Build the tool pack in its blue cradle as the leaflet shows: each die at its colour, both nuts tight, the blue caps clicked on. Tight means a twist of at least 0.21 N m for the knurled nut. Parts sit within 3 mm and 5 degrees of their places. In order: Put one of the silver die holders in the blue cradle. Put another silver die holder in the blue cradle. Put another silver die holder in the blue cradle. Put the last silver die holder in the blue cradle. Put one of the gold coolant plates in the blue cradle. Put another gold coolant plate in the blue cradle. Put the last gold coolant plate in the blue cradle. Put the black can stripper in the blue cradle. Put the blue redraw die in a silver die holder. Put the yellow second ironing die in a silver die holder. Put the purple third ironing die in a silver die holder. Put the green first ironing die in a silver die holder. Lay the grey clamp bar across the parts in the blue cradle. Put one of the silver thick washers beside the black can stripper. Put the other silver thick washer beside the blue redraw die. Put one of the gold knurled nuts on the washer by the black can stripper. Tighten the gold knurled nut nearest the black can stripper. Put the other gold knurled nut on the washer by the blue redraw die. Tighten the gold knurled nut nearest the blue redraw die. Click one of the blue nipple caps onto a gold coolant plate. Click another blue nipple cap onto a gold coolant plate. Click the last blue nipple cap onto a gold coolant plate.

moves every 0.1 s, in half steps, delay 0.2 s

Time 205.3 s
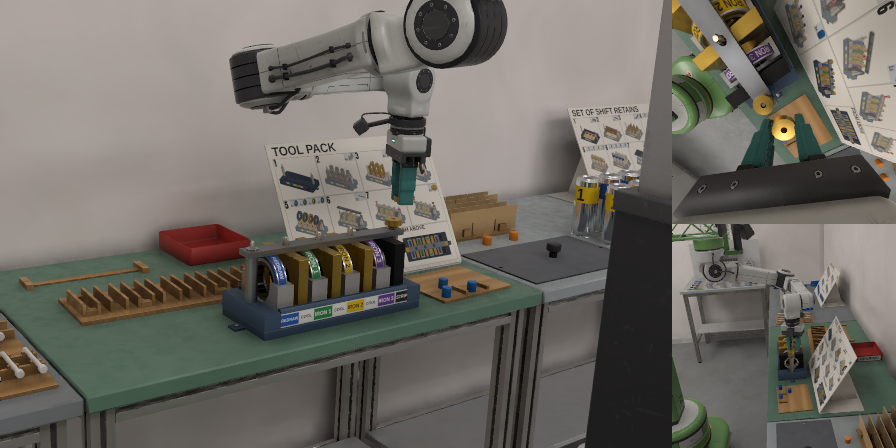C515 R533600669500600500470500595031e472538618

R406500425500454500500e446504384
R406500425498452501500e456504382
R406500425498452501500e466502379
R406500425500454500500e473494376
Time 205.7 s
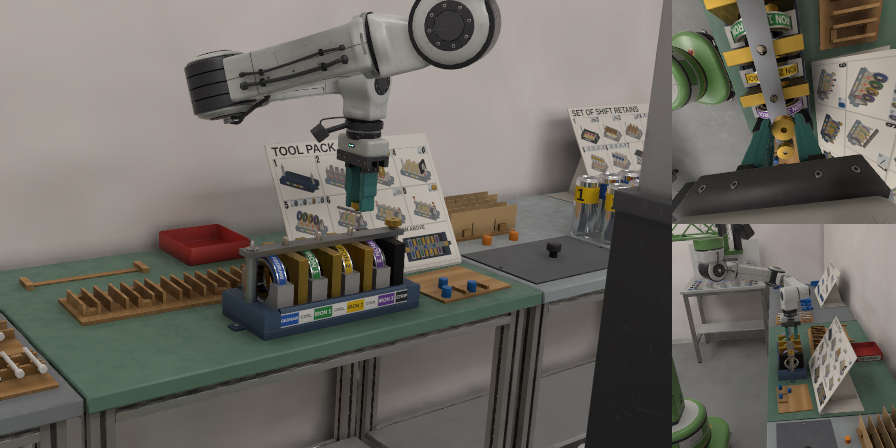C515 R512600652500600500438500579031e458539594

R406498425500454500500
R407498424498454501500
R408498426498454501500
R409498428500454500500
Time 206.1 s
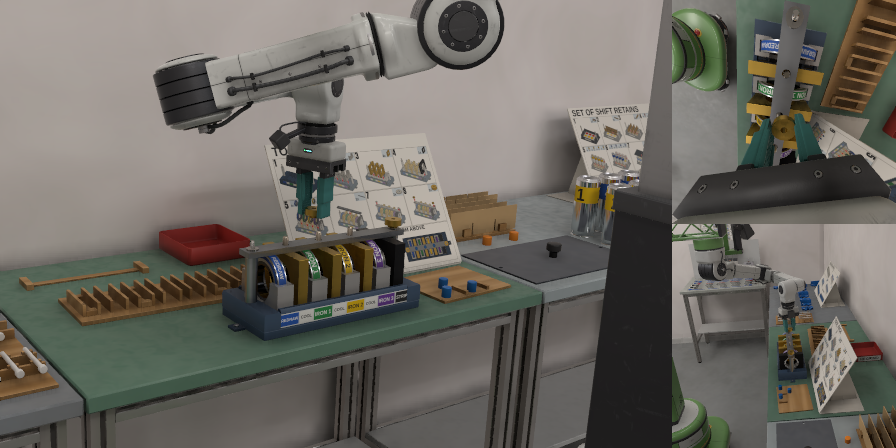C515 R492600636500600500415500552031e452539567

R420500436500460500500
R434506447500468500500e515494427
R457518465500478500500
R478528481498488501500
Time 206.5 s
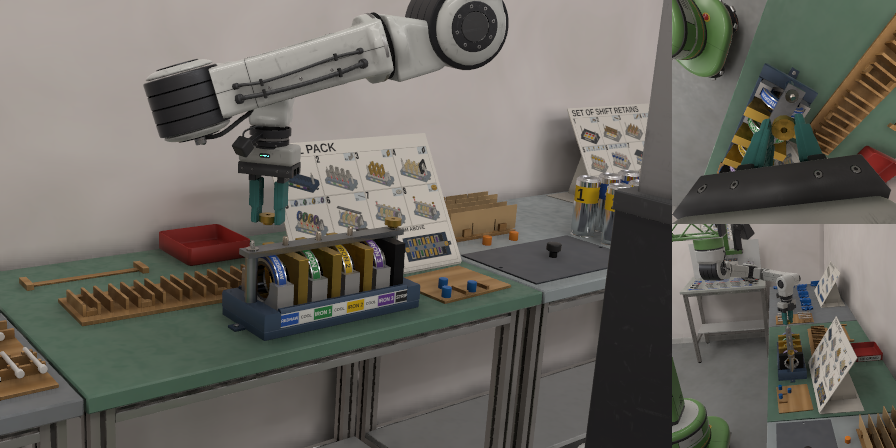C515 R472600620500600500402500520031e455538539

R492524493
hold
hold
hold
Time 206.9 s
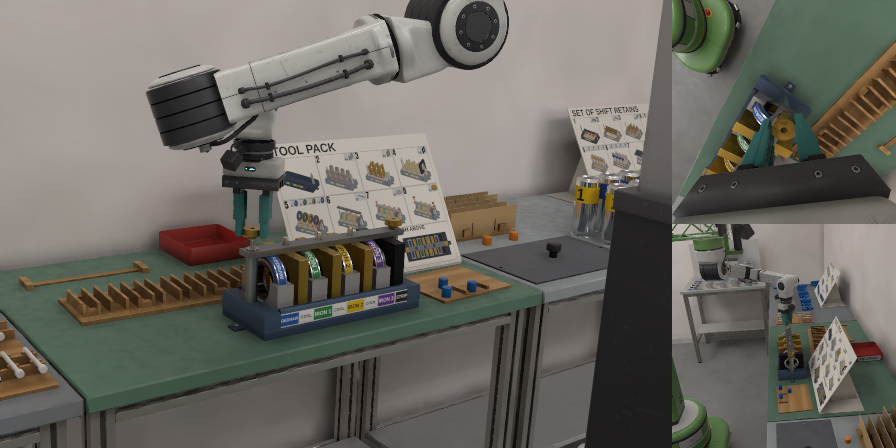C515 R469605617500600499401500515031e457540536

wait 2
R500502500
R501506502502498499500
R503508501
R502508499
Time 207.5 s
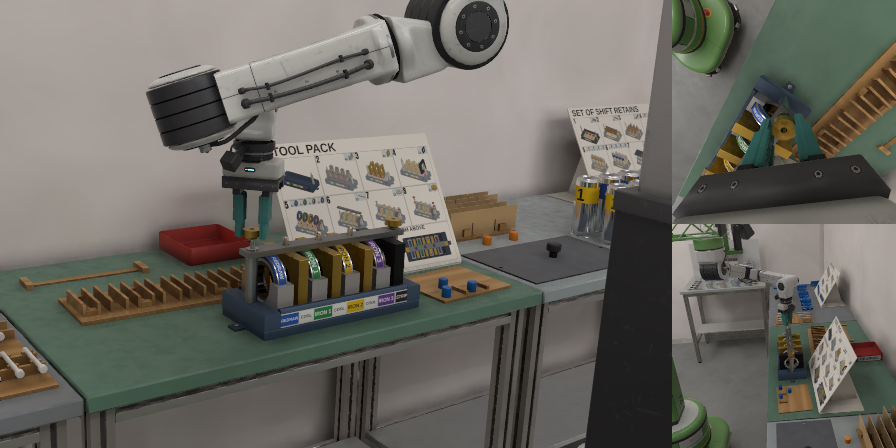C515 R469605617500600500401500515031e457541536

R500508500
R500508500
R502508499
R502508499
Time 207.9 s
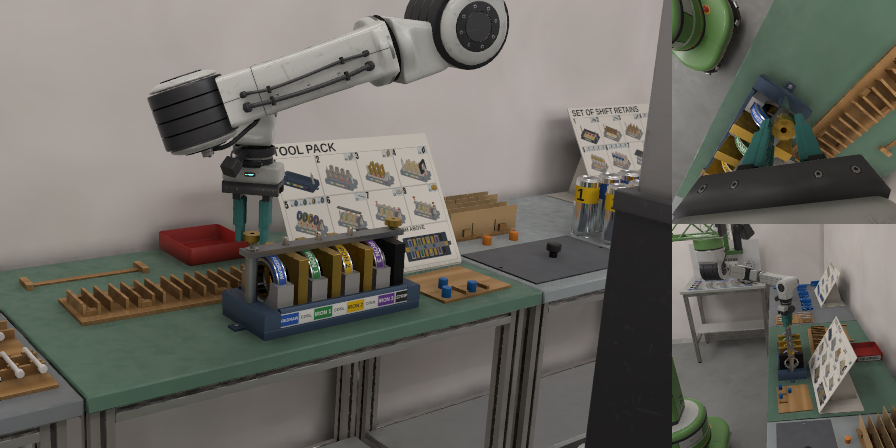C515 R469607617500600500401500514031e457542536

R500506500
hold
hold
R499504498500526500500
R499504498500554500500
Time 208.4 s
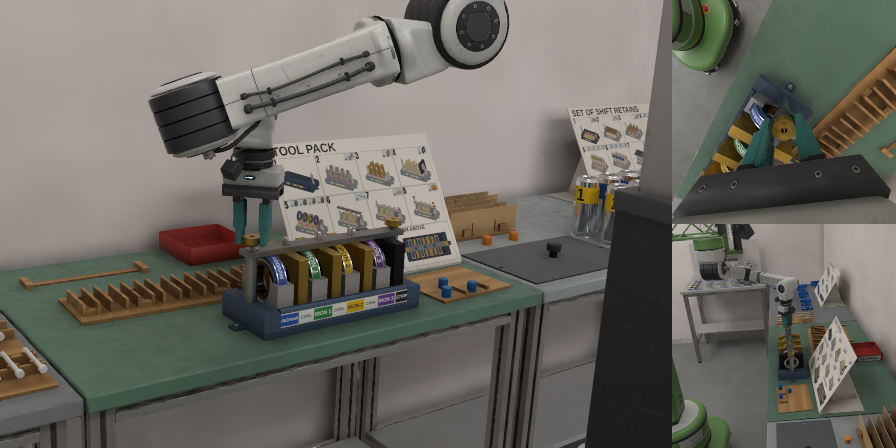C515 R469608617500600500401500514031e457542536

R499504498498578501500
R499504498498596501500e485462509
R500504500500604500500
R499504498499604503500
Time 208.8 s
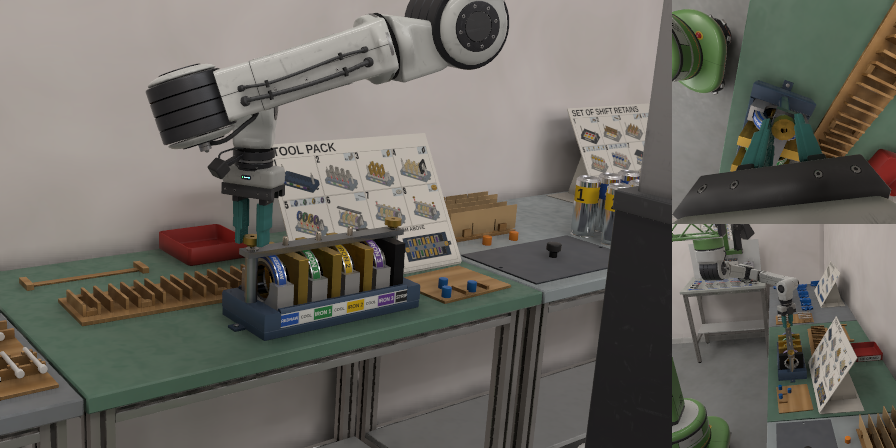C515 R469608617501600500417500555031e455536537

R499504498499604503500
R499504498500604500500
R500504500500604500500e490466511
R500504500501606502500
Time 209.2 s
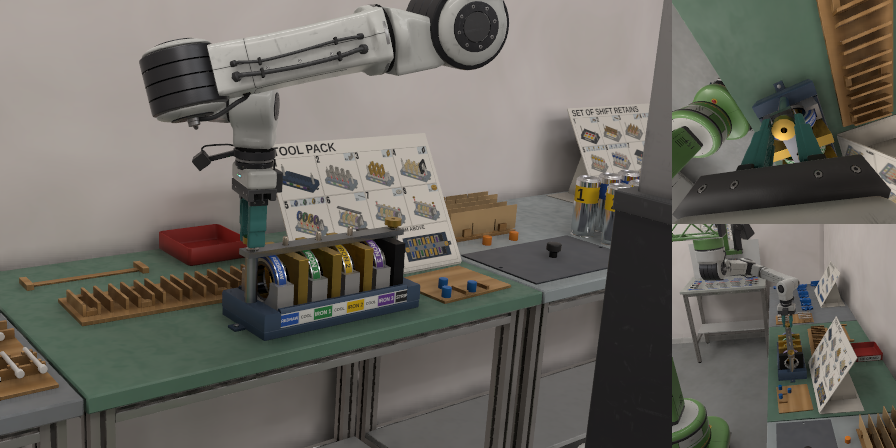C515 R469608617500600500469500595031e453531538

R500504500501606502500e500498500
R499504498498602501510
R500504500500586500508
R500504500500564500500e500502500
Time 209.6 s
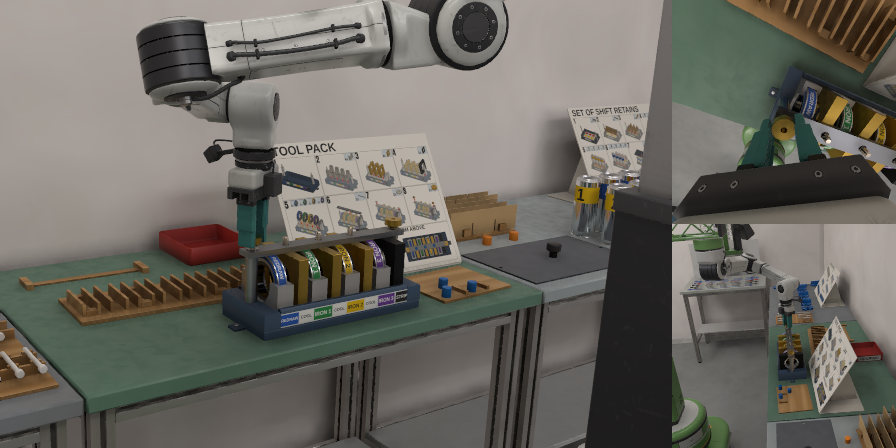C515 R469608617500600500553500585031e452526540

R500502500500512500500
R500498500500460500500
R502498499500422500500
R502500499500402500500
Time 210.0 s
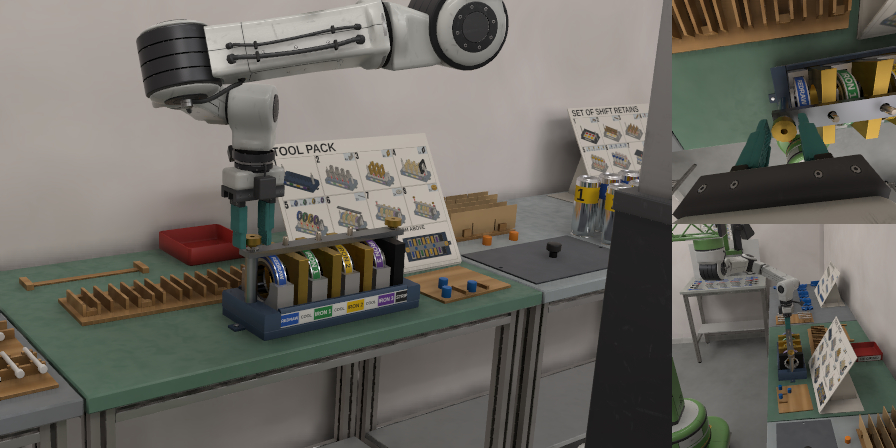C515 R469609617500600500574500567039e452528539

R500500500500396500500
R500500500500394500500
R500500500498394501500
R500500500498394501500
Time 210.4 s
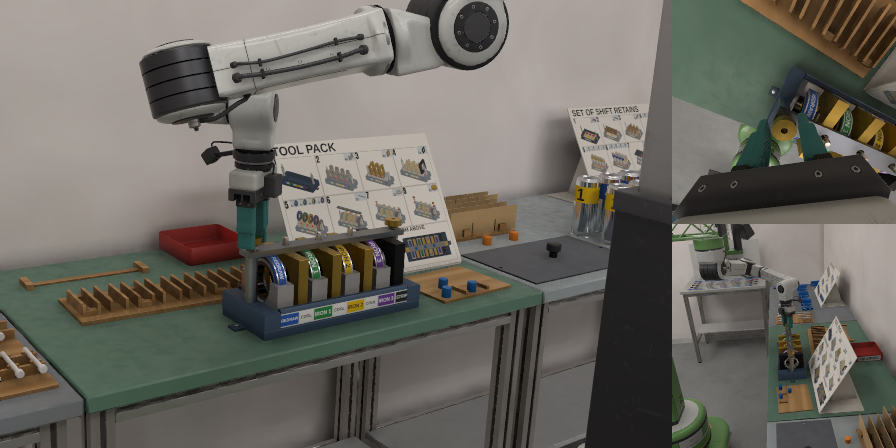C515 R469609617501600500521499598039e454533538

R500500500500394500500
R502500499500392500500
R500498500500392500500e517538494
R500500500500394500500
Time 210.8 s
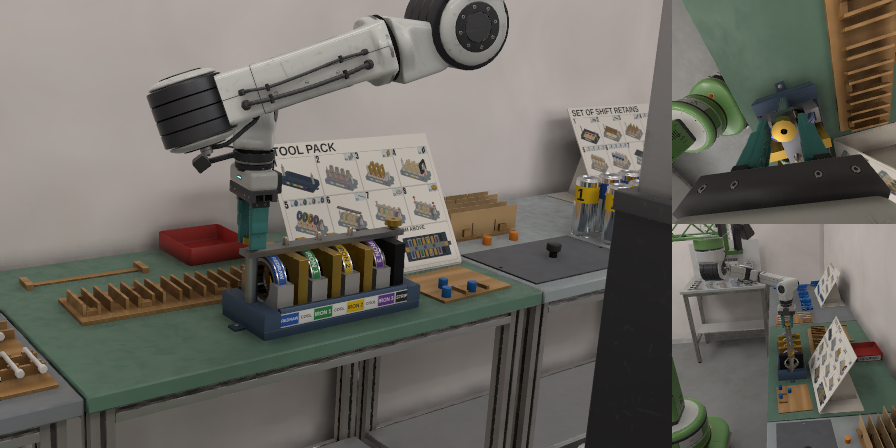C515 R469609617500600500436500577039e458545535

R500500500500394500500
R500500500500394500500
R500500500500394500500
R500500500500394500500e521536501
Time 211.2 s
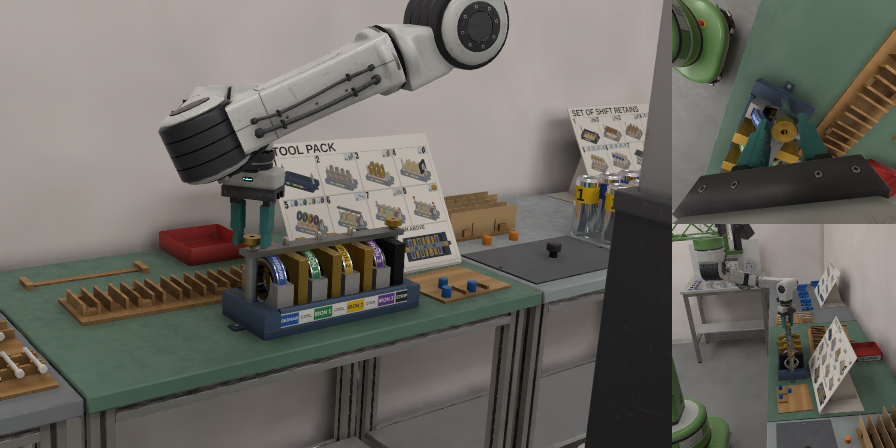C515 R469609617501600500400500508039e463554535

R500500500500394500500e510518502
R500500500500394500500e503504501
R503498501500394500500e500500500
R502498499500394500500e498498501
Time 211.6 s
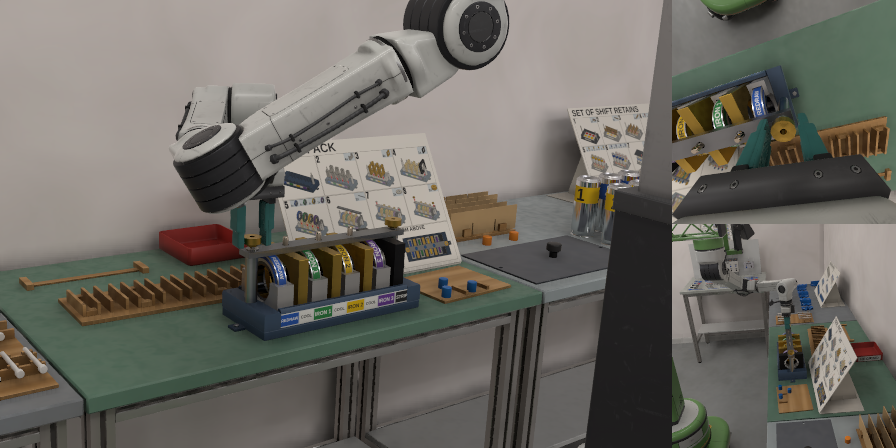C515 R469609617500600500425500434039e466559535

R500500500500392500500e497496499
R500500500502392499500e499496498
R500500500502394499500e504504500
R500500500499398498482e500500500
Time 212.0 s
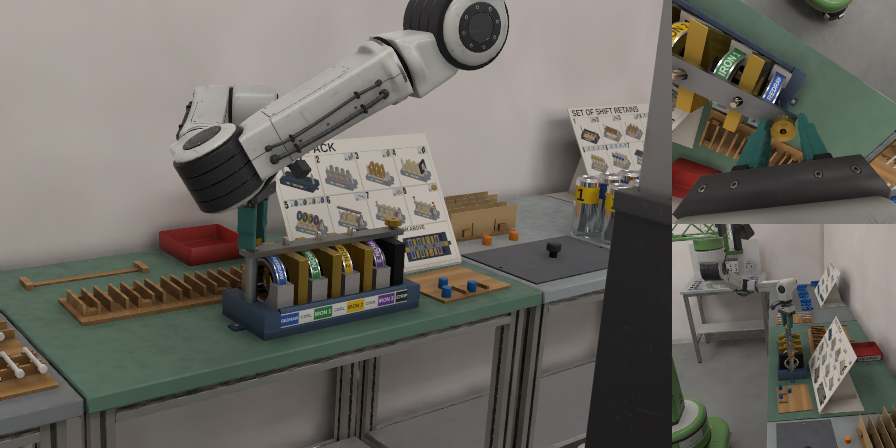C515 R469609617500600500495500400039e466559535

R500500500499412498500e501504502
R500498500500432500500e500502500
R502498499500460500500
hold
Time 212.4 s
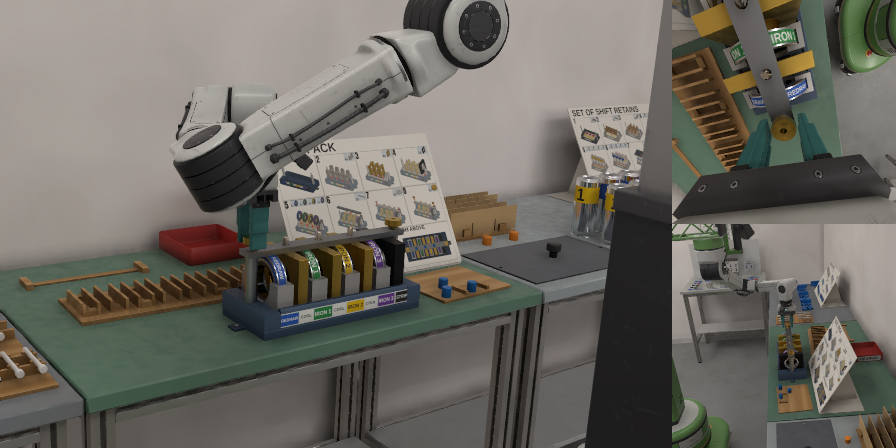C515 R469609617501600500561500421036e466560535

hold
hold
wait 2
R500498500500528500500e490482498
R500498500500558500500
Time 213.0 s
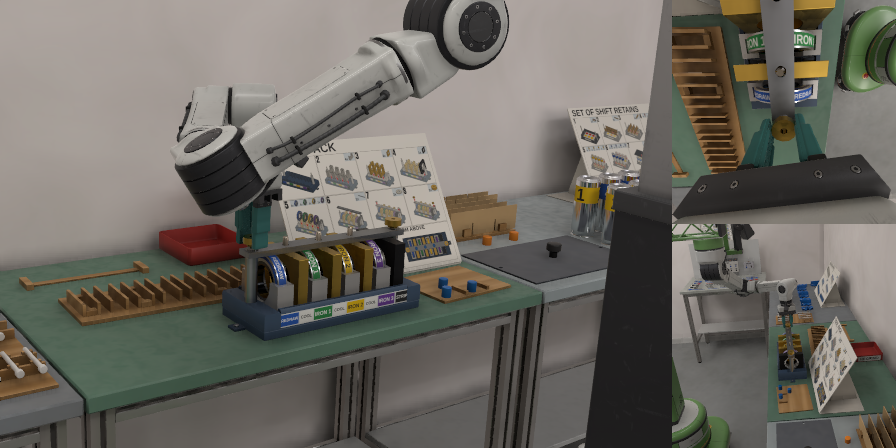C515 R469609617500600500570500428031e466560535

R502498499500582500500
R502498499500598500500e475456498
R502498499500606500500
R502498499500608500500e475450503
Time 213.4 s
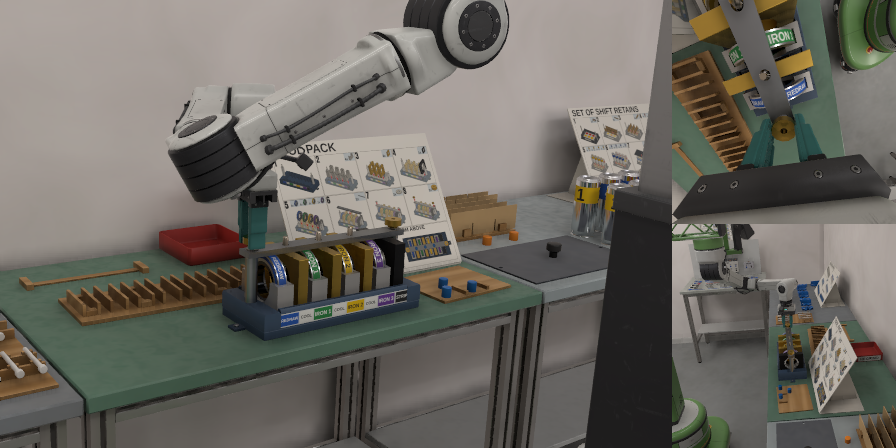C515 R469609617500600500530500405031e462552535

R502498499501608502500
R502498499501608502500
R502498499500606500500
R502500499500606500500e483456510
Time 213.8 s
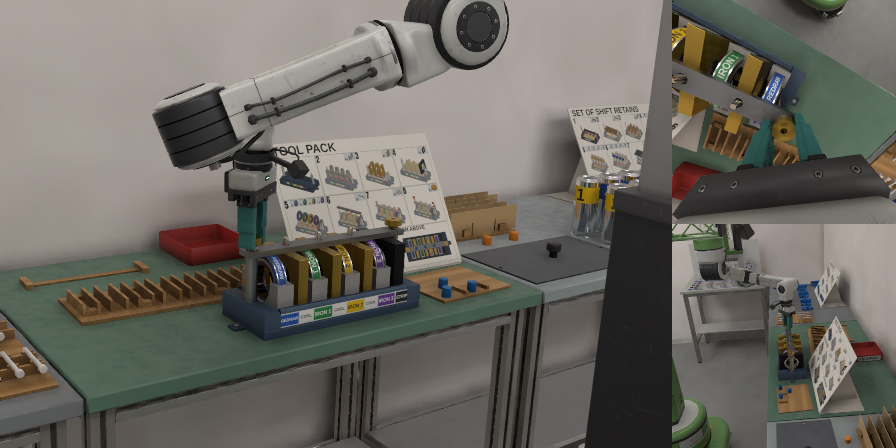C515 R469609617500600501452501412031e458543536

R501500497500608500500
R501500497498608501500
R501500497498608501500
R501500497500606500500e488460512
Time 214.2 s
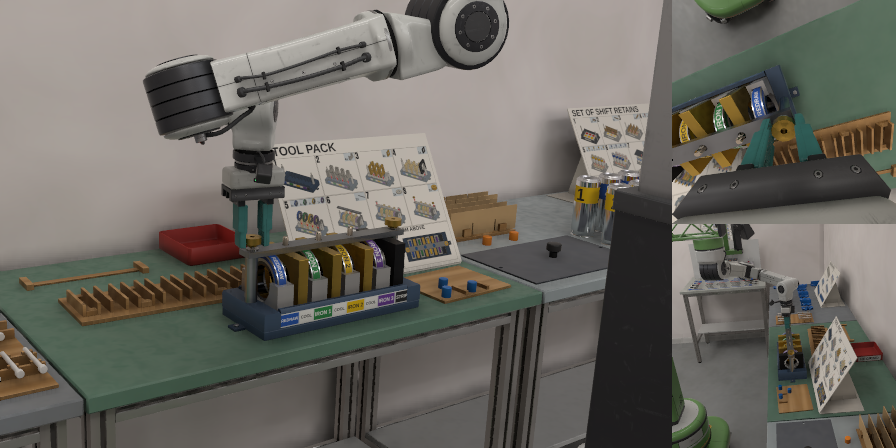C515 R469609618501600501407501464031e455536537

R501500497500606500500
R501500497499608503500
R501500497499608503500e497492503
R499500498501608502500e501500502
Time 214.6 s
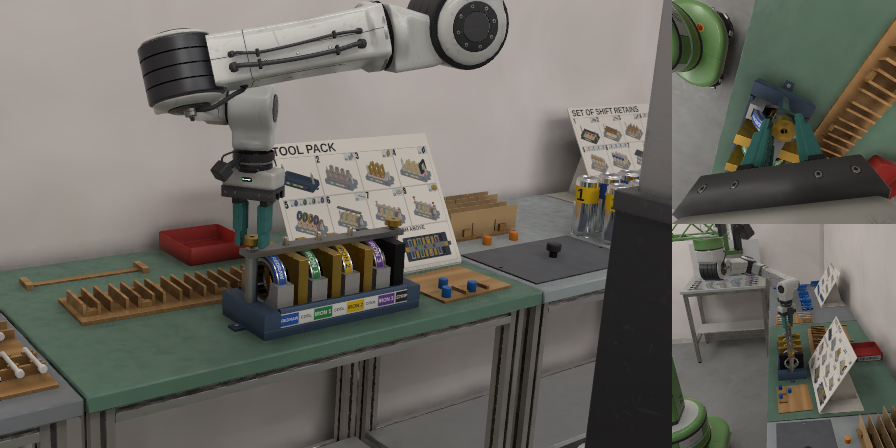C515 R469609617501600500414501551031e452527540

R499500498500606500500
R499500498501606502500e502504495
R499500498501608502500
R499500498500608500500e500498500
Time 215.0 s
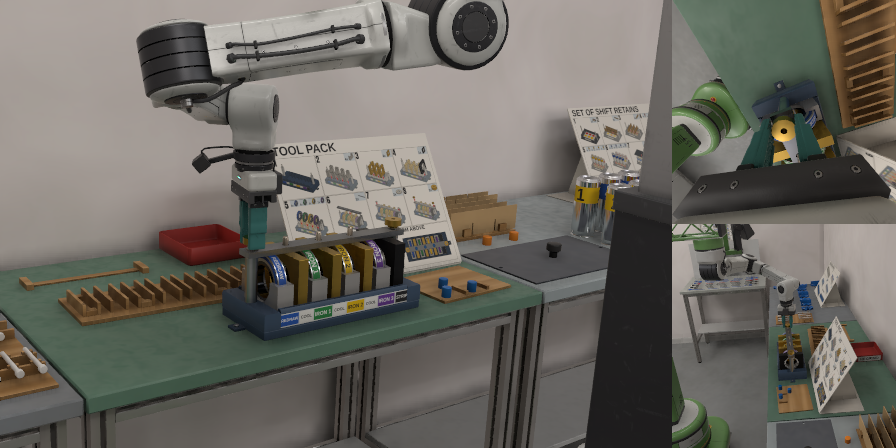C515 R469609617501600500467500595031e452526541

R500500500500606500500e502508495
R500500500501604502510
R500500500500590500508e498494501
R500500500500564500500e501502502
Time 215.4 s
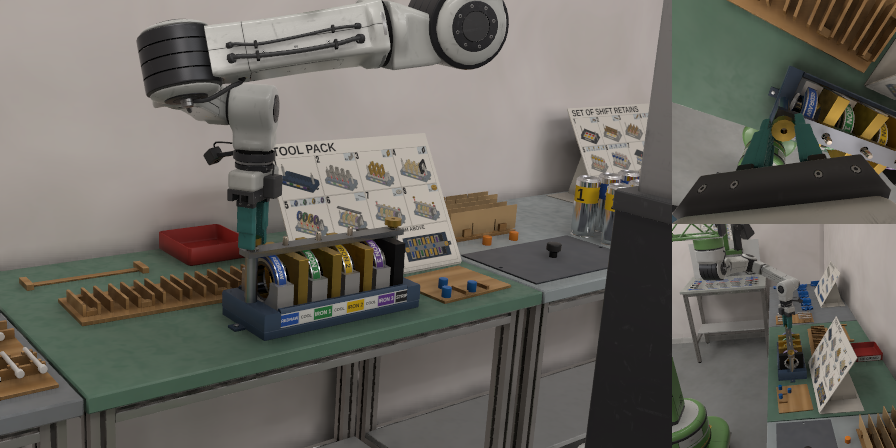C515 R469609617500600500554500584031e452526540

R500500500500512500500
R500498500500460500500
R500498500500422500500
R500498500500402500500
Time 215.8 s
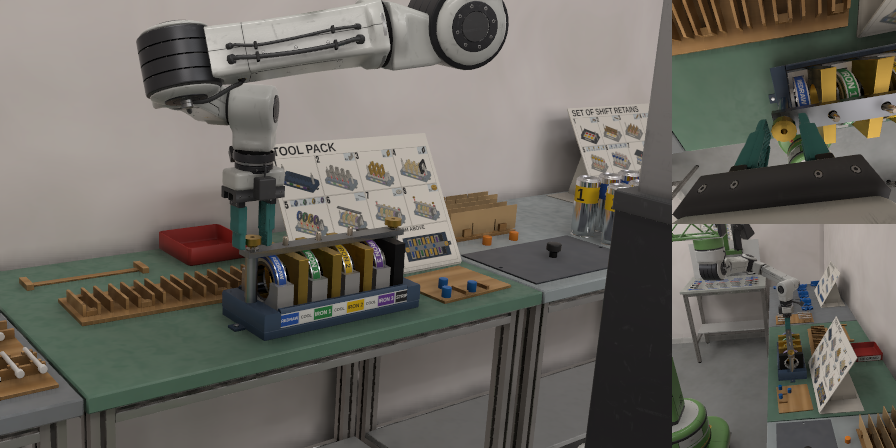C515 R469609617500600500578500562039e452527540

R502500499500394500500
R500500500500392500500
R500500500500392500500
R500500500500394500500e513534494
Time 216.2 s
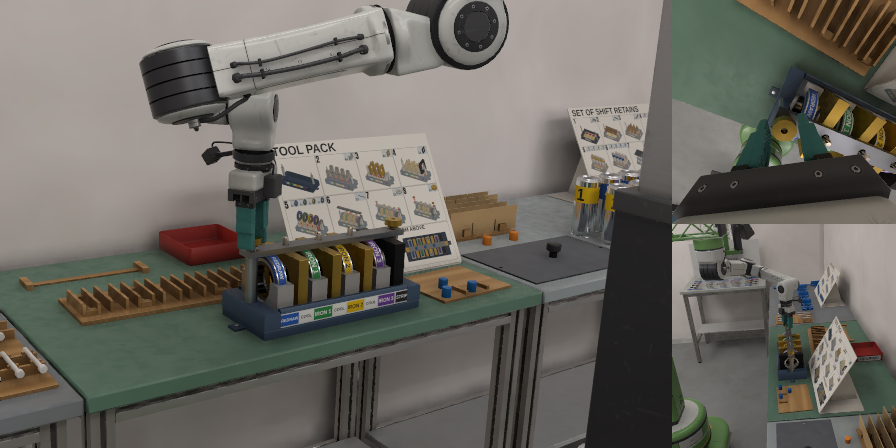C515 R469609617500600500513500599039e455536537

R500500500500394500500
R500500500500394500500
R500500500500392500500
R502500499500392500500
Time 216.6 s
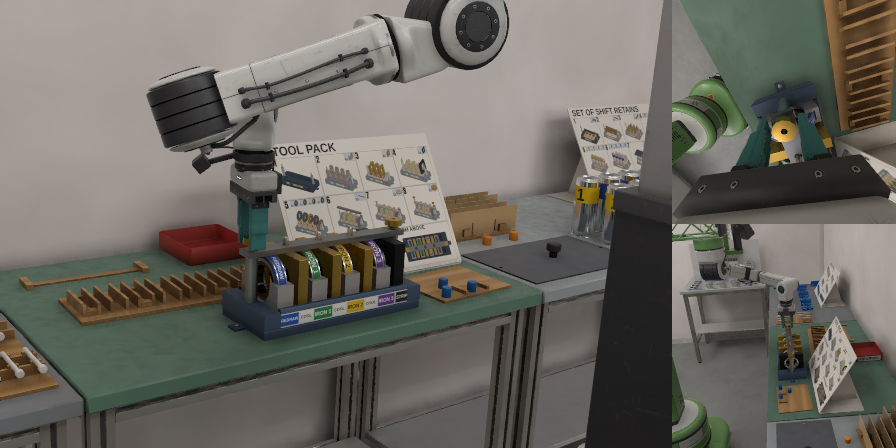C515 R469609617500600500437500578039e458544535

R500498500500394500500e518538501
R500498500499394498500
R500500500499394498500
R502500499500392500500
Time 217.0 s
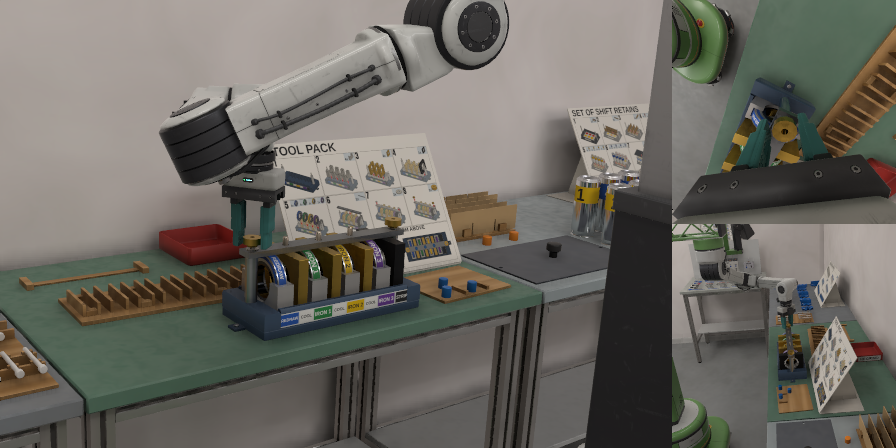C515 R469609617500600501400500509039e463553535

R500500500498392501500e514524502
R500500500500394500500e499498503
R500500500500394500500e496492500
R502500499499394498500e503504501
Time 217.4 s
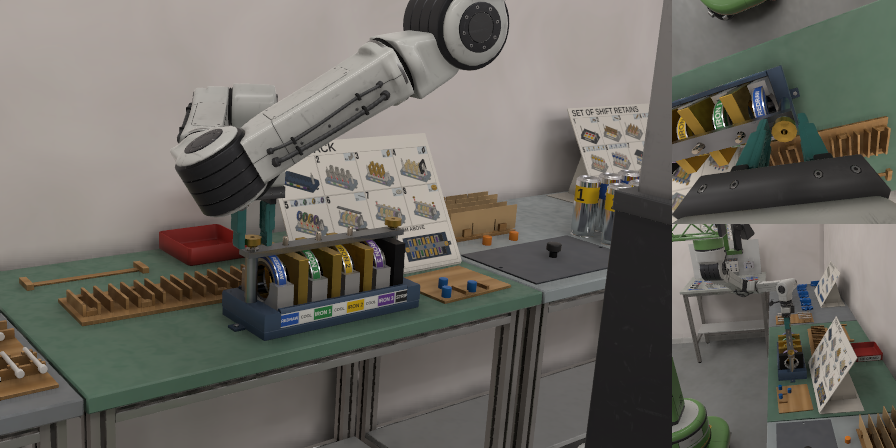C515 R469609617500600500418501442039e466560535

R500498500499394498500e500502500
R500500500500392500500e502504499
R500500500500392500500e502502499
R500500500500396500481e497492497
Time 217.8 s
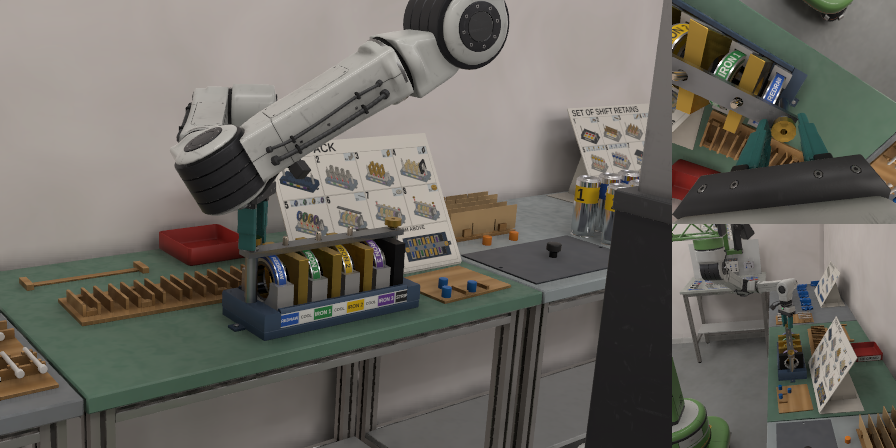C515 R469609617501600500484500401039e466559535

R500498500500412500500e499498498
R500498500500432500500e502504499
R502500499500460500500e499500498
hold
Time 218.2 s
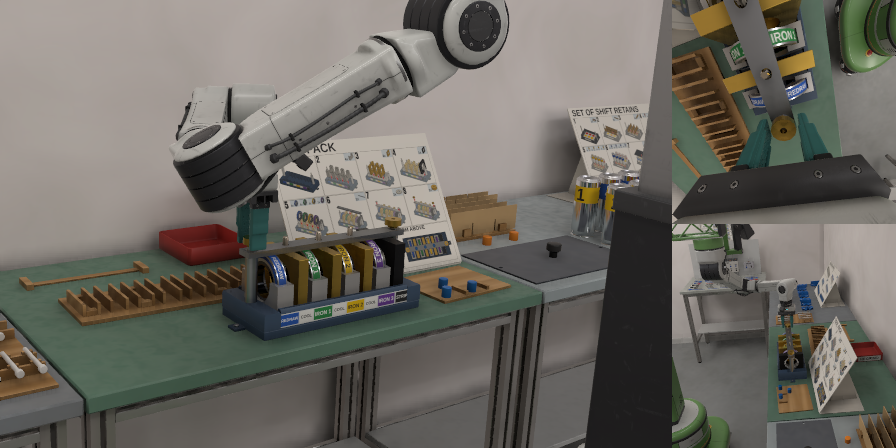C515 R469609617500600500561500420039e466560535

hold
hold
hold
hold
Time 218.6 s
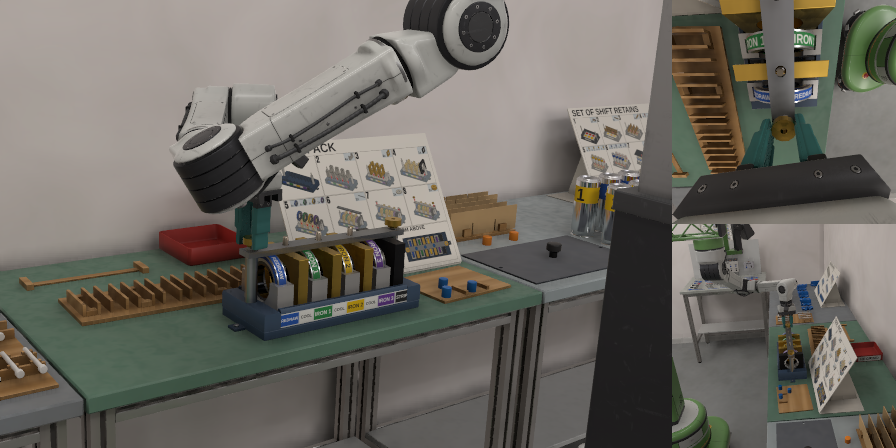C515 R469609617500600500570500428031e466559535

R502498499500528500500
R502500499500558500500
R502500499500582500500e479462499
R502500499500598500500
R502500499500608500500
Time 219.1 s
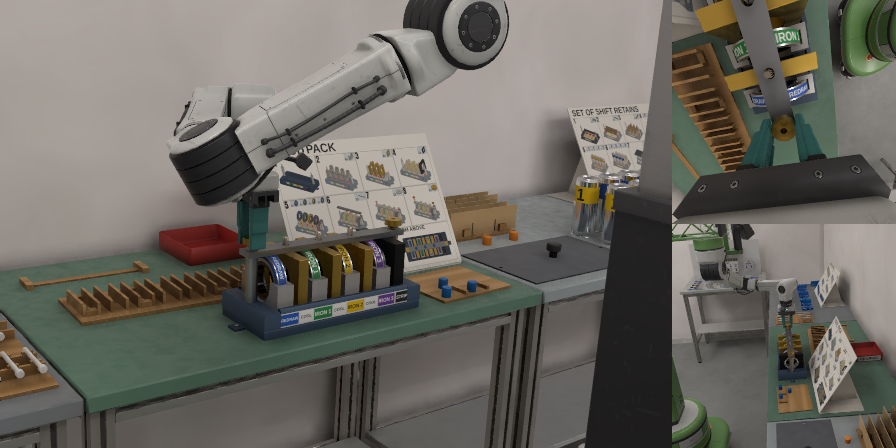C515 R469609617500600500539500408031e463555535

R502500499500610500500e475452503
R502500499500610500500
R502500499500608500500
R502500499500608500500e483456506
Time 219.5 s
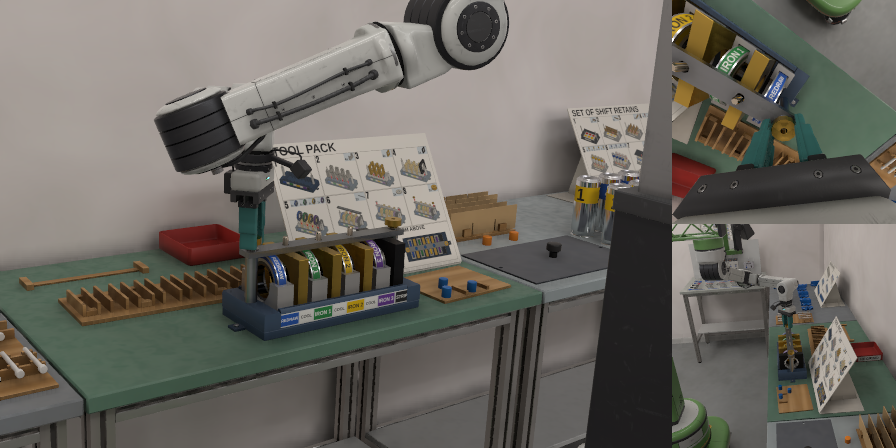C515 R469609617500600500462500408031e458545536

R502500499500610500500
R501500497500610500500
R501500497500608500500
R501500497501608502500e487460510
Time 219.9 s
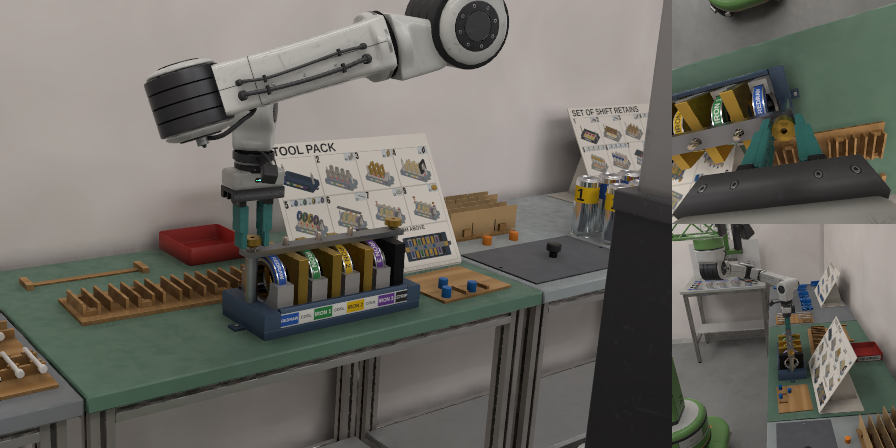C515 R469609618501600500411501455031e456538537

R501500497501608502500
R501500497498608501500
R501500497498608501500
R501500497499608503500e495484504
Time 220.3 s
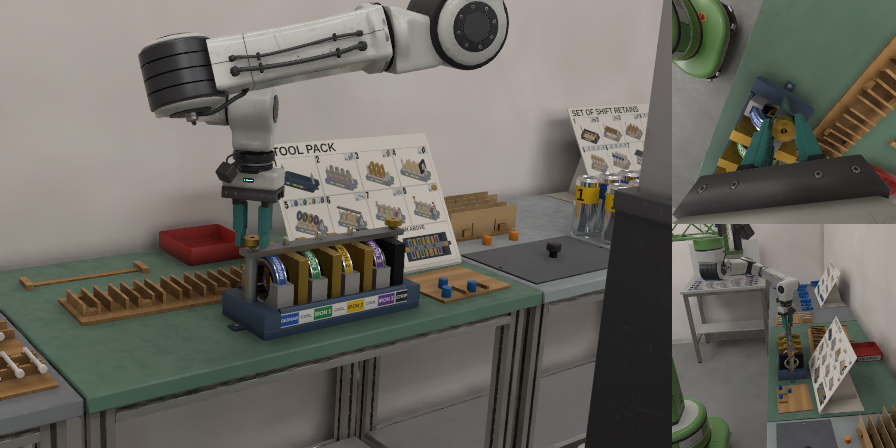C515 R469609618501600500409501542031e453529539

R499500498501608502500e500496500
R499500498500608500500
R499500498501608502500e502504499
R499500498501608502500
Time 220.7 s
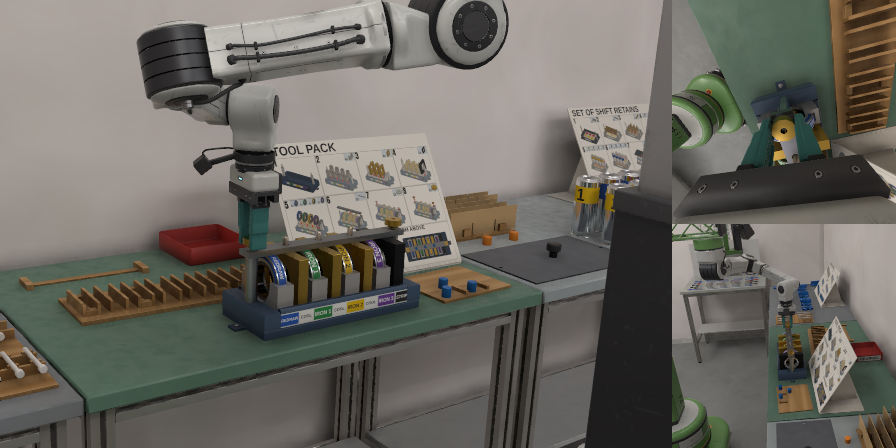C515 R469609617501600500467500594031e452526541

R499500498500608500500e499496498
R499500498500608500500e503508497
R500500500501604502510
R500500500501590502508e498492501
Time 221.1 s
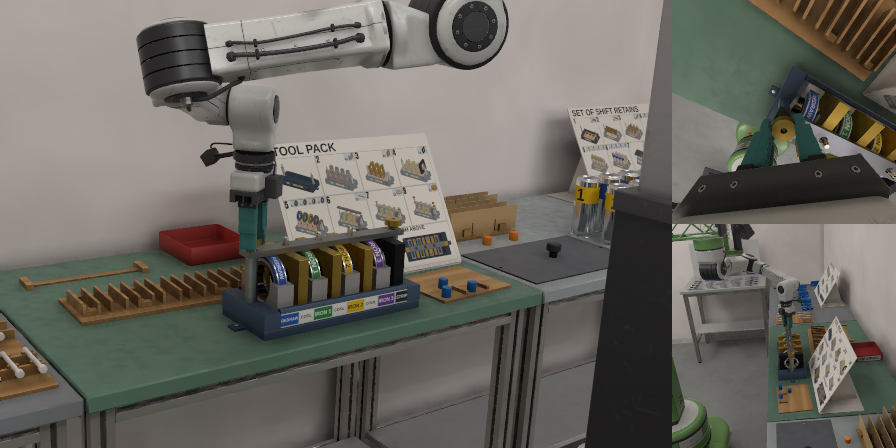C515 R469609617500600500545500589031e452527540

R500500500500566500500e500500500
R500500500500512500500
R500500500500458500500
R500500500500420500500
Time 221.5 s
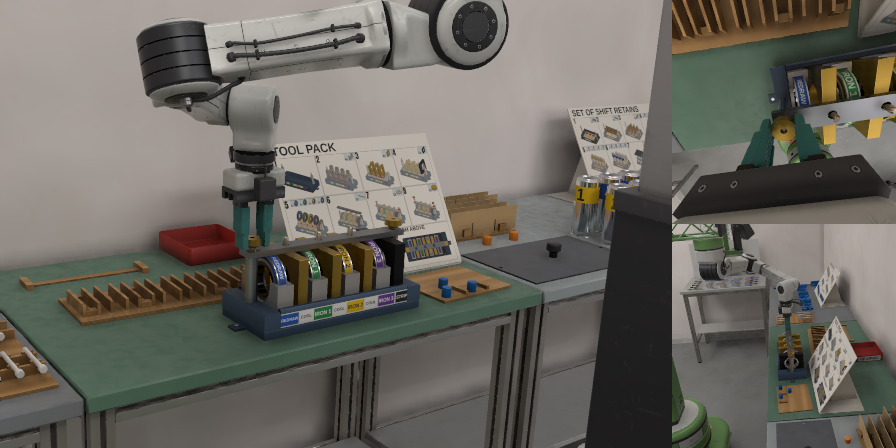C515 R469609617500600500578500562037e452527540

R500498500500402500500
R500498500500394500500
R500500500500392500500
R500500500500392500500
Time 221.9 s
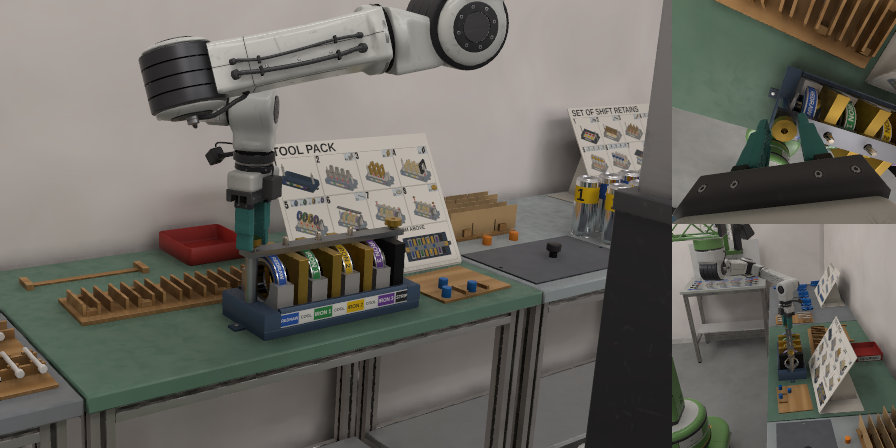C515 R469609617500600500522500598039e454533538

R500500500500392500500e513534494
R500500500500392500500
R500500500500392500500
R502500499500394500500
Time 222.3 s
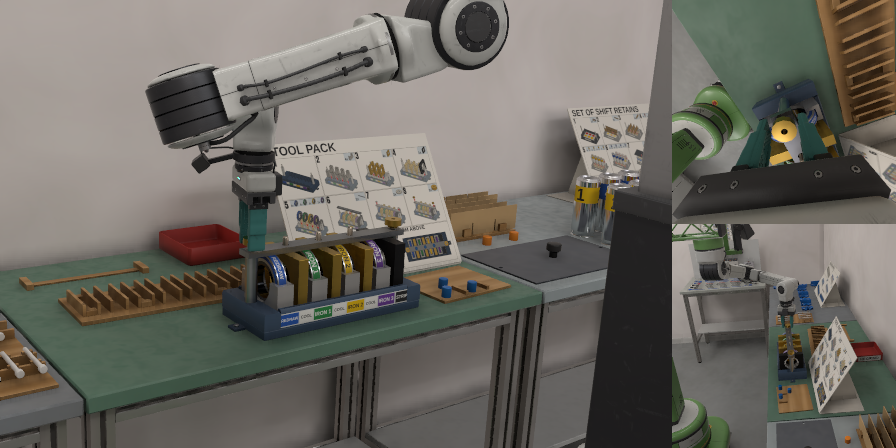C515 R469609617500600500444500583039e457542536

R502498499500394500500
R500498500500392500500e519540498
R500500500499392498500
R500500500499392498500
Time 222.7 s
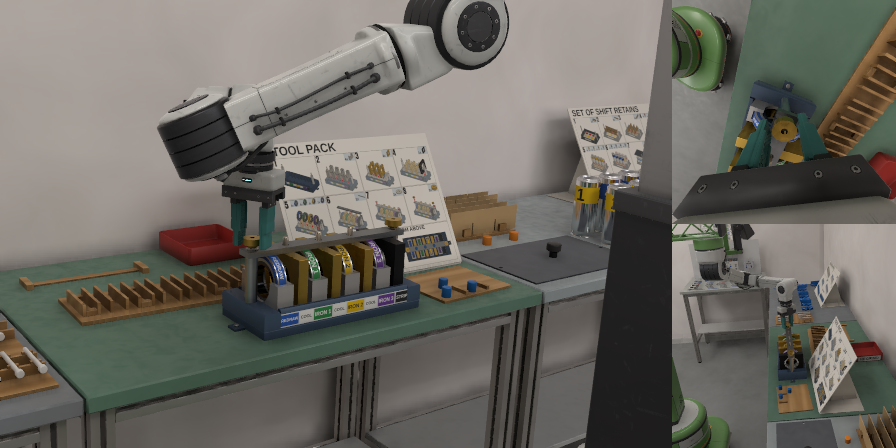C515 R469609617500600501402500517039e462551535

R500500500500392500500
R500500500500392500500e514522502
R500500500500392500500e500498500
R500500500500392500500e496492500
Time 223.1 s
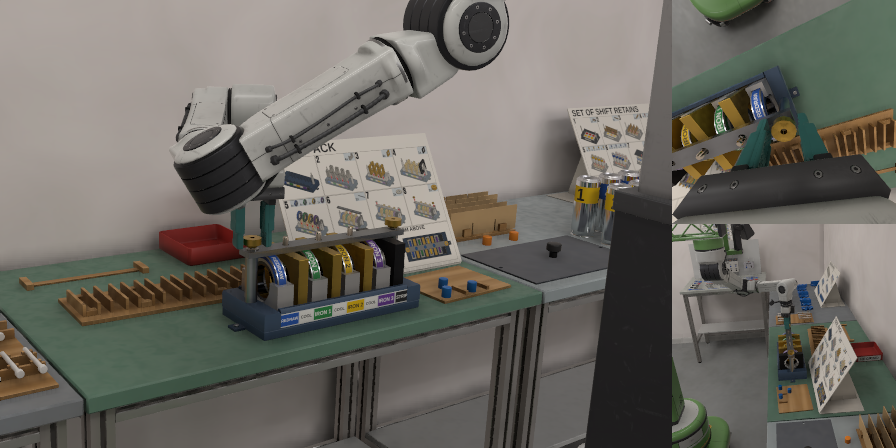C515 R469609617501600501420501441039e467560535

R502500499500394500500e503506501
R502498499499394498500e501502502
R500498500499392498500e503504501
R500500500500392500500e502502499
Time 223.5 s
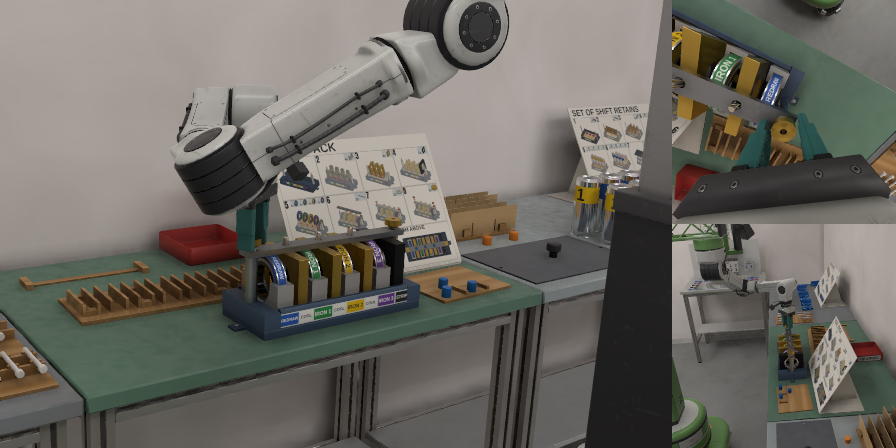C515 R470609617501600500487500401039e466560535

R500500500500394500481e497494497
R500498500500410500500e499498498
R500500500500432500500e502502499
R500500500500462500500
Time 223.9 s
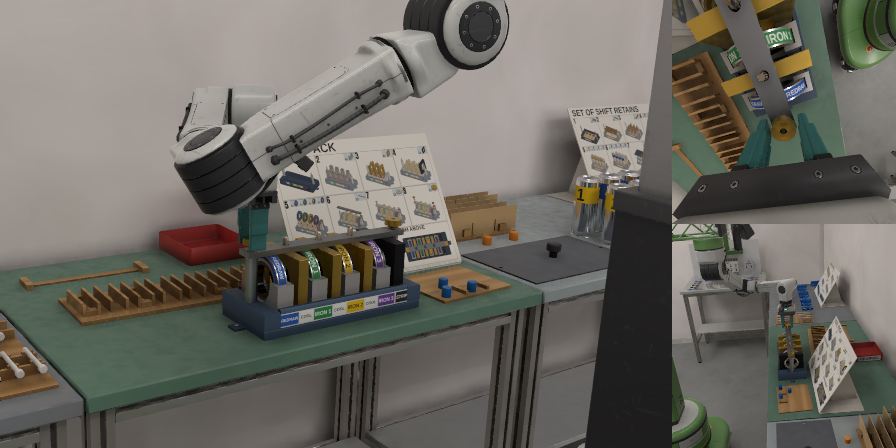C515 R469609617500600500559500419039e466559535

R500500500500486500500
hold
hold
hold
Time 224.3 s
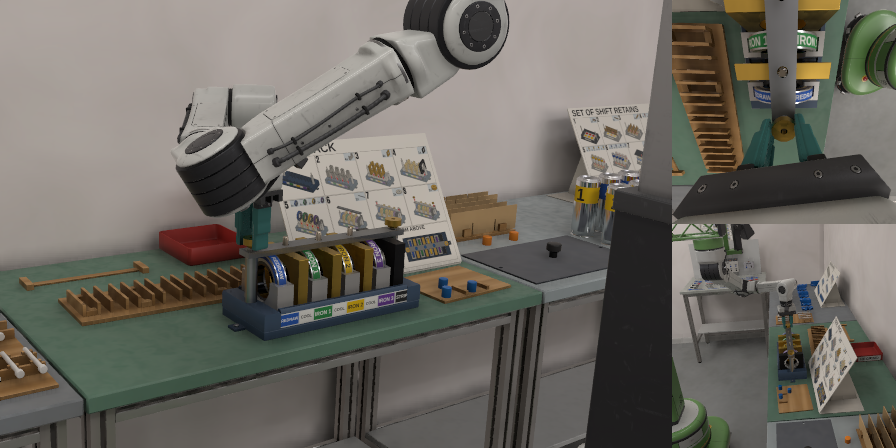C515 R469609617500600500572500431030e467560535

hold
R500500500500528500500e489482496
R500500500500558500500
R500500500500584500500
R500500500500600500500e473454499
R500500500501608502500
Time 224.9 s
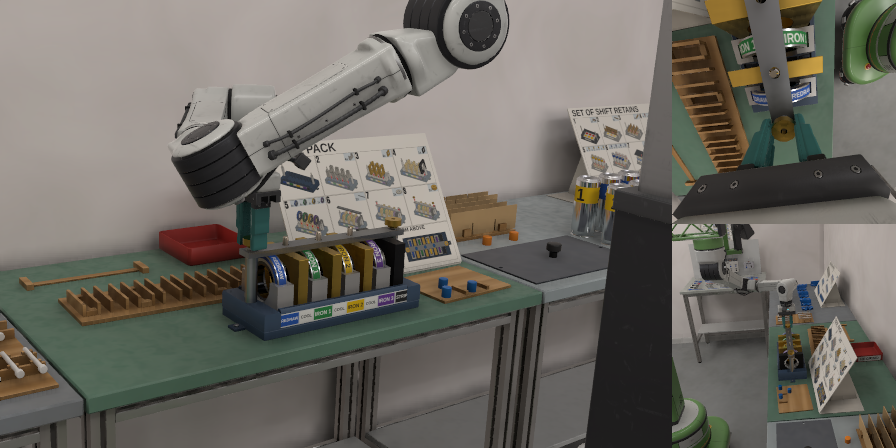C515 R469609617501600500549500413030e464555535

R500500500501610502500
R502500499500610500500e479454503
R502500499500608500500
R502500499500608500500
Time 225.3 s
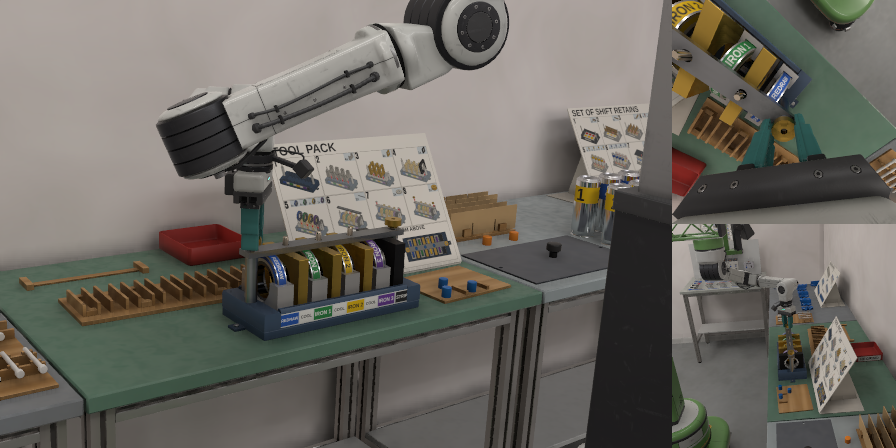C515 R469609617500600501471501404030e459545535

R502500499500610500500e482456508
R502500499500610500500
R502500499500610500500
R502500499500610500500
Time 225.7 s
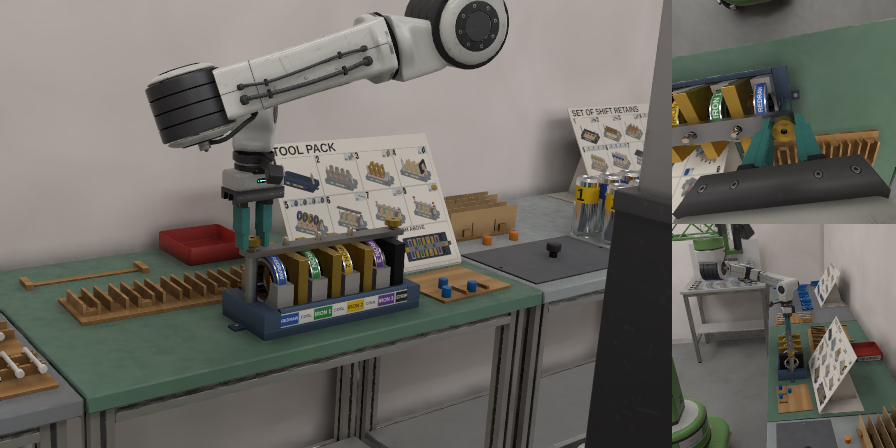C515 R469609617501600500411501455030e455536537

R501500497501610502500e489462510
R501500497501608502500
R502500499499608503500
R502500499498610501500e497496503
